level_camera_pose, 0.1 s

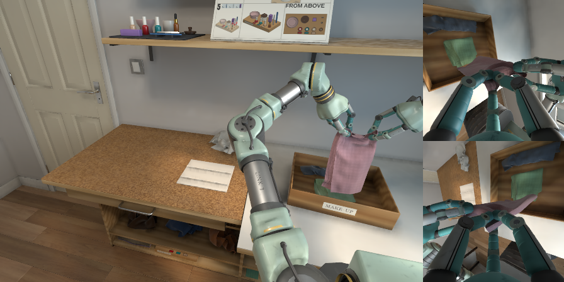R 530 336 675, -47 77 44, 41 63 -66, 0, tips 0 -8 147, 7 1 149, -8 5 149. L 456 336 708, 66 75 3, 75 -66 8, 0, tips 0 5 148, 7 -3 149, -9 -8 149. Base. Camera 666, 0 47 88, 100 -1 0
R632584419453577544541563434000t500500500i500500500m500500500 L614584427566575503575434508000t500500500i500500500m500500500 B500500500

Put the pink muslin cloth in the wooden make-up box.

R633588418453578542538561430008t500513493i480492488m521488487 L614588427566575500575434505007t500486492i482509488m519513488
